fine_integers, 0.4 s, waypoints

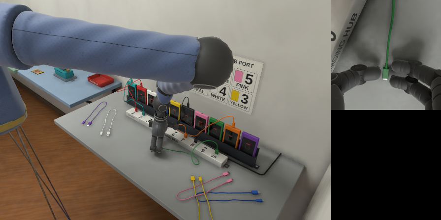R 638 -274 864, 1 10 -99, -81 -58 -7, 15, tips 0 -19 159, 15 19 160, -15 18 160. Base. Camera 39 -950 1661, 58 61 -54, 73 -69 1
63794,-27387,86440,-27109,13830,529,1496,0,-1936,15877,1517,1855,15988,-1517,1764,15979,0,0,0

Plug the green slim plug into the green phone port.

63891,-27327,85063,-27230,13735,399,1465,0,-1955,15887,1517,1869,15980,-1517,1814,15978,0,1,2
